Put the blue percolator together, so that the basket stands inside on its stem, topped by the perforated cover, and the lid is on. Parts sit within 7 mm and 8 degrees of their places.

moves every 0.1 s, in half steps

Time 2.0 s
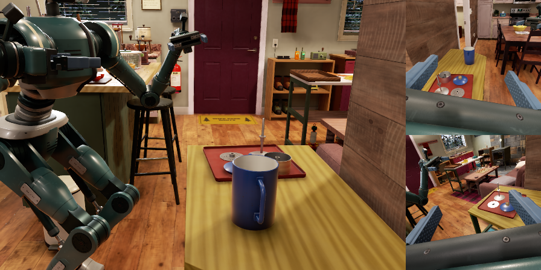C517 R435517439567507574574501433110e355565432 L487515566519508402404524483110e440575633

hold
B504499506
B512495521
B524491539
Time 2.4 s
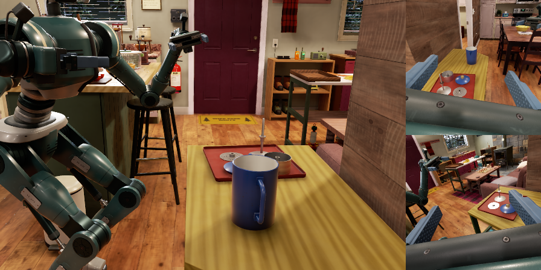C517 R441517439564507576576501435110e359565431 L488515569523508403405524480110e439575634

B532489553
B535489556
B531490551
B521493535
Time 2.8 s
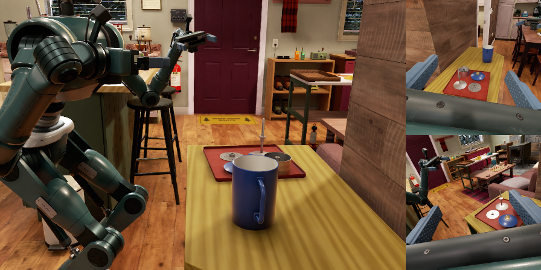C517 R470518444552507585585501448110e389565423 L497515579537508407409524466110e438575636

hold
hold
hold
hold
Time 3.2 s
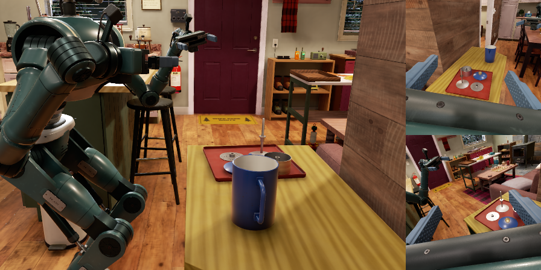C517 R472517445551507586586501449110e395565423 L497515580538508408409524465110e438575637

hold
hold
R515510515498504504460
R534522530493508510460
R555534548489512515460
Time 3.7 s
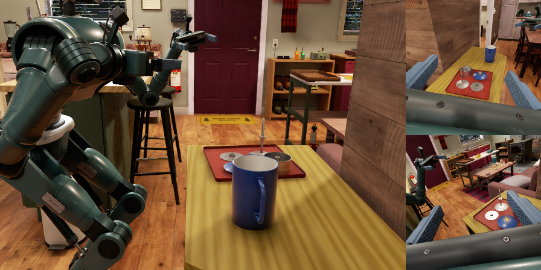C517 R475519448553510584584503446099e394564422 L497515580538508408409524465110e438575637

R568540561487516519460
R578546569485520521460
R579548571485520521460
R580548569485520521462
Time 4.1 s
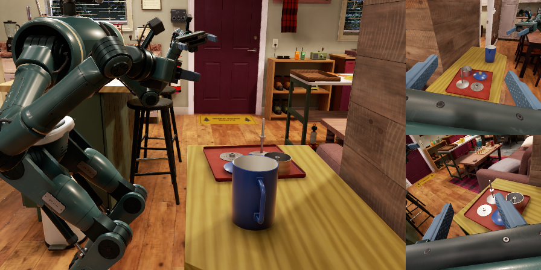C517 R490528461560527575576508436063e396557418 L497515580538508408410524465110e438575637

R576546567487520521500
R570542563487520519500e559442480
R568540559487518517500e576470497
R568538559487518519500e595496516
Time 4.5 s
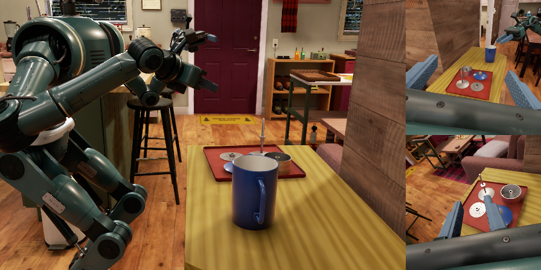C517 R506537475564543564566512426034e408546413 L497515580538508408410524465110e438575637

R570540561482522523500e612510535
R572540561480524525500
R572538561480524527500
R570536559480524527500
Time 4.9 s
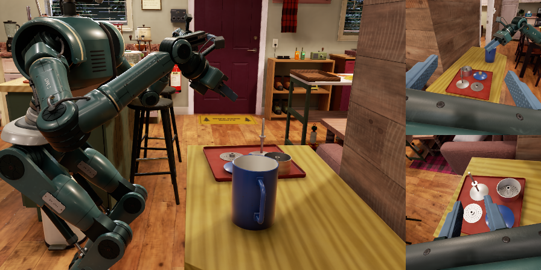C517 R518545486564558549553512416034e432549423 L497515580538508408410524465110e438575637

R568536559480526527500
R566536558480526527500
R568536559480524527500
R568532559480524525500
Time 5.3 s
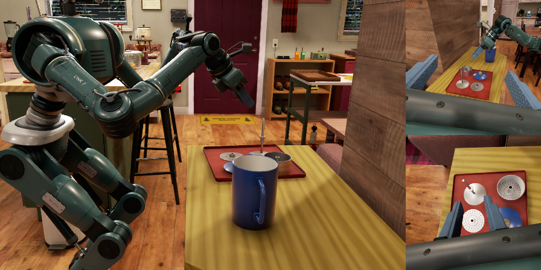C517 R534553499557578527533508406034e453546441 L497515580538508408410524465110e438575637

R564532556480524525500
R555528550482520523500
R544520537487516517500
R529512522493512510500
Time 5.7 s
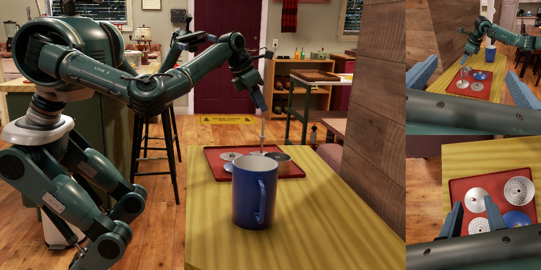C517 R546559510546589510519501402034e466539461 L497515580538508408410524465110e438575637

R513506511
hold
hold
hold
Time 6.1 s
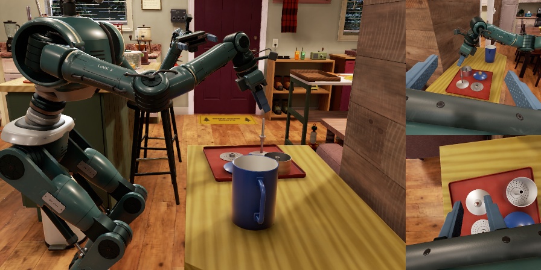C517 R547560511544589508516500401034e468538464 L497515580538508408409524465110e438575637

R500520500500500502500
R500540500
R500552500
R500548498
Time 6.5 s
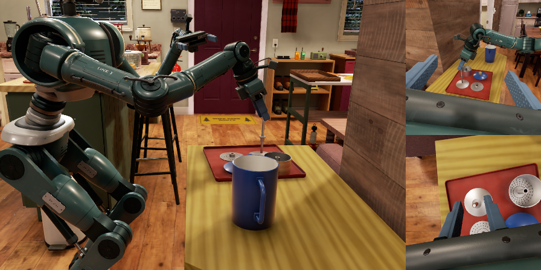C517 R547567511544590507516500401034e467541464 L497515580538508408409524465110e438575637

R498542500
R500530500
R500516500
hold
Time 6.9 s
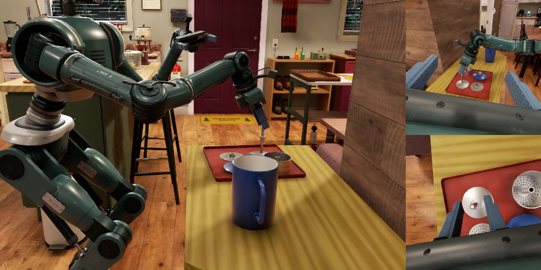C517 R547573511544590507516500401034e466544463 L497515580538508408409524465110e438575637

hold
hold
R500500500500500500466
hold
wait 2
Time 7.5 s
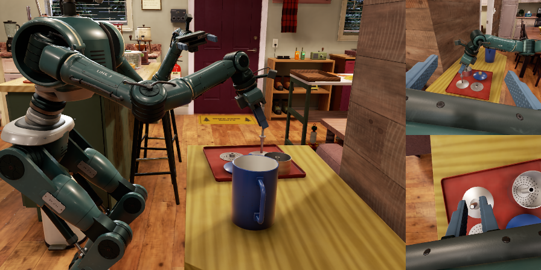C517 R547573511544590507516500401016e465544463 L497515580538508408409524465110e438575637

hold
hold
hold
hold
R500490500500502500500
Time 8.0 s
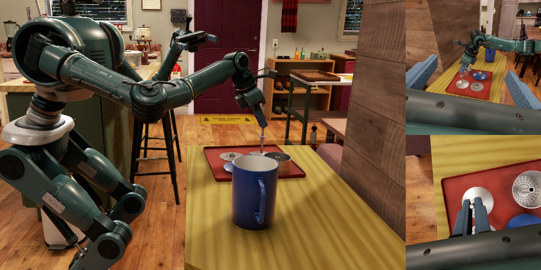C517 R547573511544590507516500401006e465544463 L497515580538508408409524465110e438575637

R502472500500504500500
R504446500500508500500
R502422498500512500500
R499408486500516500500
